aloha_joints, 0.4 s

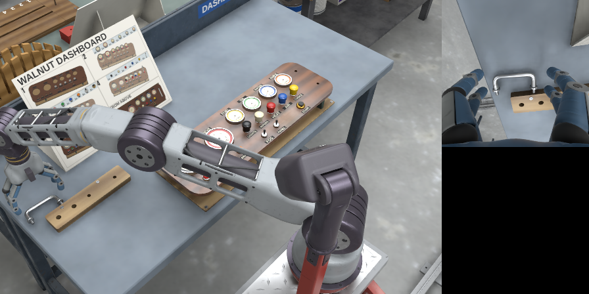R joints -27 69 38 1 75 123, 954 356 47, -4 0 -100, -11 -99 1, 107, tips 18 -62 147, 18 62 147, -18 62 147, -18 -62 147. Torso joints 441. Base. Camera 0 626 1184, 46 -48 -74, -72 -69 0
[-0.474, 1.212, 0.662, 0.013, 1.303, 2.153, 0.85, 0.018, -0.062, 0.147, 0.018, 0.062, 0.147, -0.018, 0.062, 0.147, -0.018, -0.062, 0.147, 0.441, 0.000, 0.000, 0.000]

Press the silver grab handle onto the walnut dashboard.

[-0.476, 1.214, 0.674, 0.014, 1.289, 2.146, 0.85, 0.018, -0.062, 0.147, 0.018, 0.061, 0.147, -0.018, 0.062, 0.147, -0.018, -0.062, 0.147, 0.441, 0.000, 0.000, 0.000]
